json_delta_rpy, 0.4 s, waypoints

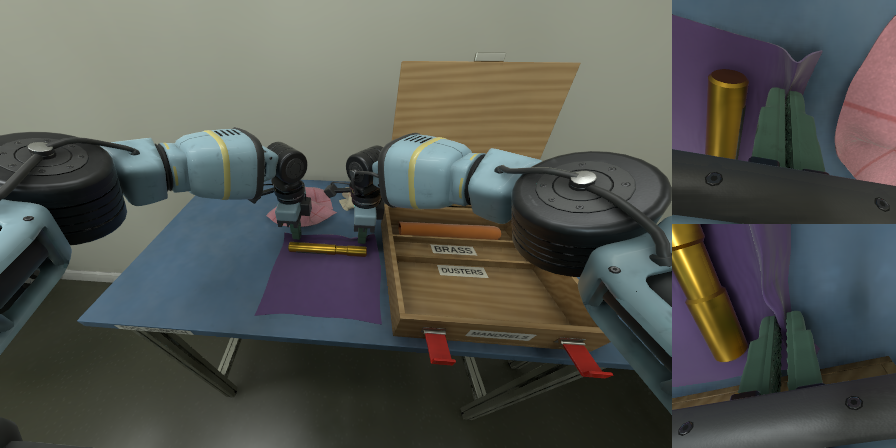R 634 -26 23, 2 -1 -100, 100 0 2, 7. L 631 150 25, 1 0 -100, 100 -1 1, 2. Base. Head 5 42. Camera 207 7 450, 74 6 -67, 9 -100 0

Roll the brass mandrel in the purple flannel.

{"right": {"position": {"x": -7.8, "y": 0.0, "z": 16.6}, "rotation": {"roll": 0.3, "pitch": -5.0, "yaw": 0.0}, "grip": 0.05}, "left": {"position": {"x": -8.2, "y": -0.5, "z": 16.1}, "rotation": {"roll": 0.0, "pitch": -4.5, "yaw": 0.0}, "grip": 0.00}, "head": {"pan": -0.1, "tilt": 0.0}}
